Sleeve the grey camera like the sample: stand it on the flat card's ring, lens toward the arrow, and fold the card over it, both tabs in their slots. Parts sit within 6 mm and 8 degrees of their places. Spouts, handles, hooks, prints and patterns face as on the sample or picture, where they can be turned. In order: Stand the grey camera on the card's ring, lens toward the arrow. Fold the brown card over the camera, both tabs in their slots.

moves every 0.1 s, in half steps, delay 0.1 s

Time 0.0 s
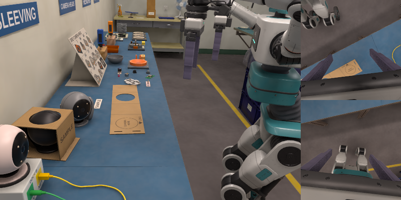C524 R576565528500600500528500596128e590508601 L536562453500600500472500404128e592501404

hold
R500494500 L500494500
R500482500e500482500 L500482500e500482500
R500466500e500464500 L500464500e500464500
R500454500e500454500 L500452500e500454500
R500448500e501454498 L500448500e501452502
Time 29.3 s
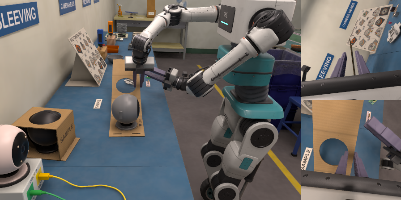C524 R489608541495587549599500510019e527527570 L495594565408476531495587550030e551580476

hold
hold
L491498504
L477494507
L461490514
L452488517
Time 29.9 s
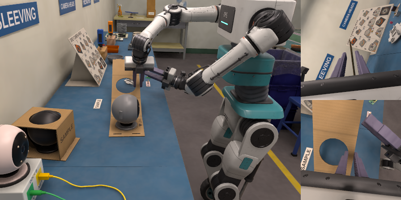C524 R489608541495587549599500510019e527527570 L491593567408476531494587550030e551579476

L457490516
L470492510
R500500500502500501500 L486498503
hold
L500500500
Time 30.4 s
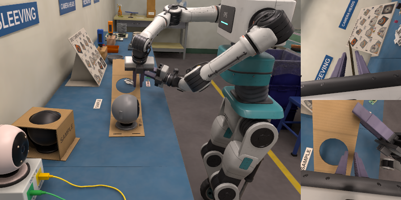C524 R489608541495587550599500510019e527527570 L483591570408476531494587550030e549576480

L500500500500500500470e493494500
Le493494500
hold
hold
hold
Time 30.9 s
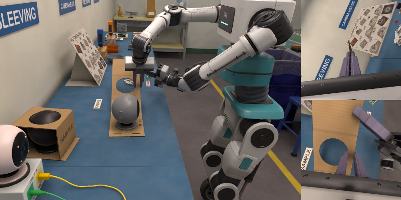C524 R489608541495587550599500510019e527527570 L483591569408476531495587550002e548576480

hold
hold
hold
R500500500500500500517
hold
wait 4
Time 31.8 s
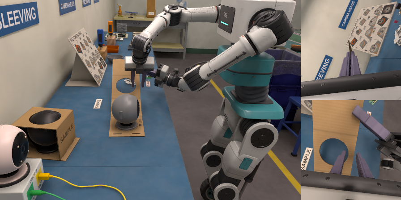C524 R489608541495587550599500510036e527527570 L483591570408476532495587550002e548576480

R502492497
R504476490
R509458496 L501498498
R519442512 L501496498
R529428530 L500488493508500502500
R536418541500500500500e500424557 L501476487520500503500
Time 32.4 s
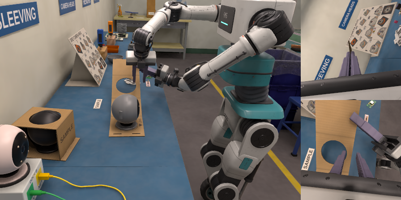C524 R491600541495587550599500511036e527522573 L483591569408476532495586550002e548576480

R541412549e512398557 L503462476531500503500
R544408551e520400555 L504448463543500506500
R546412552e530404551 L505438449552500506500
R545420549e532420548 L505436442559498508500
R538438538e527446540 L507440436561498507500
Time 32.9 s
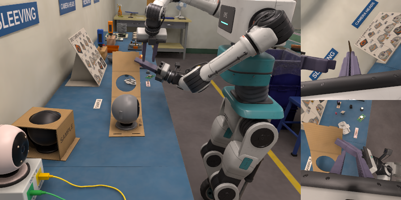C524 R502576553494587549599501511036e531497588 L484580561409465522493566575002e547576476

R525464525e519468523 L507446431561498507500
R513484513e511480509 L507450427561498507500
R505494503 L508454425561498507500
L508462423561498507500e518518483
L510468419561498507500e529530480
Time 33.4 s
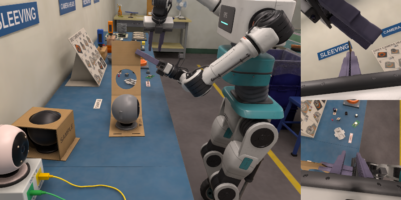C524 R508567559494587549599500511036e535488595 L486565543411454498491514599002e548578471

L509474416561498507500e542540481
R500500500 L509480416561498507500e552544485
L509486416560498506500e546534486
L509494416560498506500e544530490
L509500416561496507500e541528490
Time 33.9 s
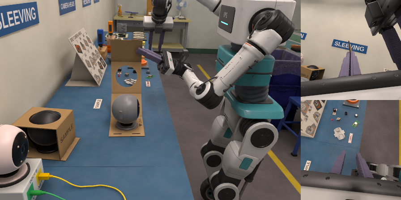C524 R508567559495587550599500511036e535488594 L488558520414457472491458590002e559587465

L511506417561496507500e548530494
L510512419560498506500e545524492
L509518421560498506500e538518488
L508524425560498506500e548522494
L509530428560498506500e550522495
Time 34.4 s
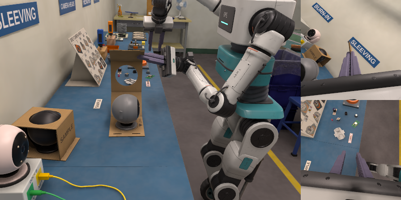C524 R508567559495587550599500511036e535488594 L491560498416474452495416554002e571594461

L509534433560498506500e540514489
L508536437561498505500e531510484
L508540441559498503500
L506544445558498505500
L507548450558498505500
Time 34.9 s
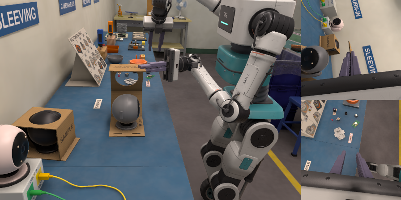C524 R508567559495587550599500511036e535488594 L493570480417500445500400500002e582598456

L507550455558498505500
L506552459558498505500
L504552463558500505500
L504552470558500505500
L504552474556500504500e544496471
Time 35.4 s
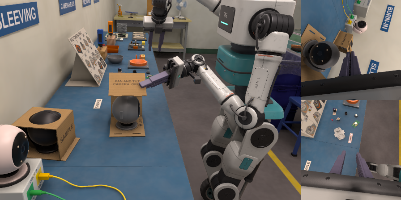C524 R508567559495587549599500511036e535488594 L494583467416524451506415448002e594600449

L504554479556498504500e545494469
L502554482556498504500
L502554485556500504500
L502554489558500505500
L501548494553500505500
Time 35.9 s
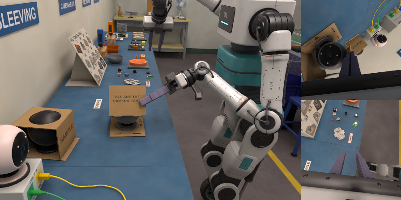C524 R508567559495587549599500511036e535488594 L495598462415542469509453412002e608598440

L501540498546500505500
L502532501536500503500
L502522501525500501500
L502512501513500501500
hold
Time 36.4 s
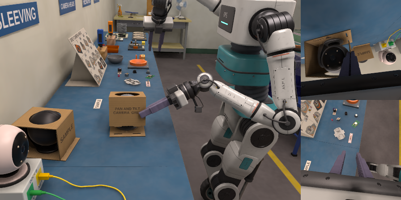C524 R508567559495587550599500511036e535488594 L495608461413547486510490401002e618595436

hold
hold
L501512498504500500500
L499524497509500501500e511494490
L500530496512500500500
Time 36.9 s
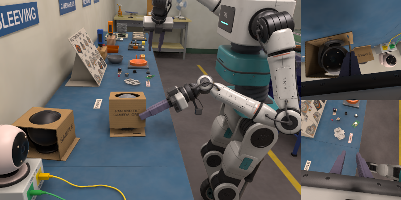C524 R508567559495587550599500511036e535488594 L495610461413547488511494401002e619595436

L500528496512500500500
L501520498
L500512500
L501506503
L500504504
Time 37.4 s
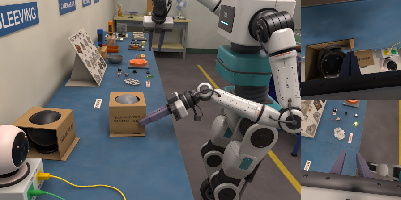C524 R508567559495587550599500511036e535488594 L495616460412547491511500401002e622594435

L500504504
L500504504
L501506503
L501508498
hold
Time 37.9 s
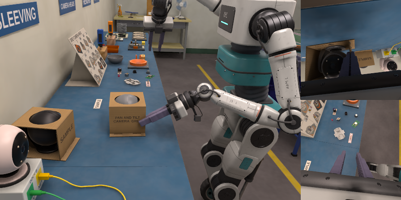C524 R508567559495587550599500511036e535488594 L495616461412547490511500401002e621594436

hold
hold
L500504500498500499512
L500502500
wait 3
L500500500500500500500
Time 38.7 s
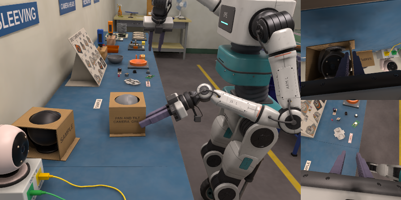C524 R508567559495587550599500511036e535488594 L495617461412547491511500401014e622594436

hold
hold
L512492500
L529482502500500500540
L553470505500500500540
L573466507500500500540
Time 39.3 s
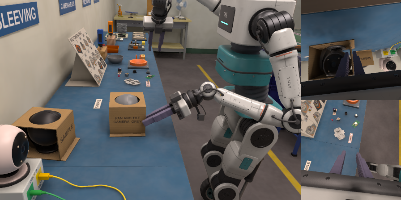C524 R508567559495587550599500511036e535488594 L499615461413548491511500401014e624593436

L585480508501500491540e563470489
L582502508502500482529e549470486
L561520507501500479500e528480489
L539528505502500482500e510492495
L520522503502500489500
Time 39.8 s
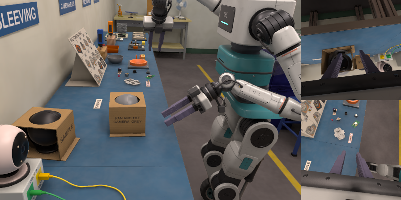C524 R508567559495587550599500511036e535488594 L519613463419558491510500401060e638586433

L506508501500500496500
L500500500
hold
hold
hold
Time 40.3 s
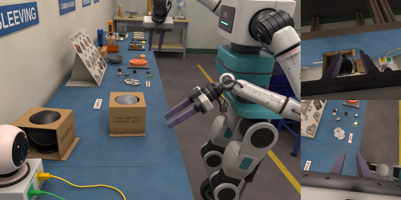C524 R508567559495587550599500511036e535488594 L520615463421560492510500401060e639586433

hold
hold
hold
hold
hold
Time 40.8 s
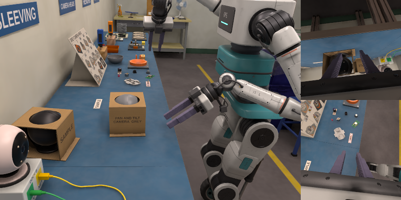C524 R508567559495587550599500511036e535488594 L520615463421560492510500401060e639586433

done
